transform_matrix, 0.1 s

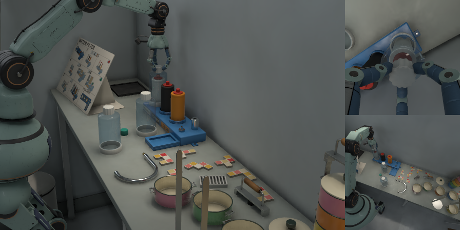R 596 164 218, 0 -1 -100, 87 49 0, 33, tips 0 -25 146, 21 14 146, -21 11 146. Base. Camera -87 -1579 777, 37 85 -39, 92 -39 1
matrix: -0.490 0.872 0.001 0.596 0.872 0.490 -0.010 0.164 -0.009 -0.004 -1.000 0.218; gripper: 0.033; thumb: 0.000 -0.025 0.146; index: 0.021 0.014 0.146; middle: -0.021 0.011 0.146
base: 0.000 0.000 0.000

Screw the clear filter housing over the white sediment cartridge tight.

matrix: -0.066 0.998 0.002 0.595 0.998 0.066 -0.007 0.166 -0.007 0.001 -1.000 0.218; gripper: 0.018; thumb: 0.000 -0.005 0.137; index: -0.006 -0.003 0.130; middle: 0.005 -0.003 0.131
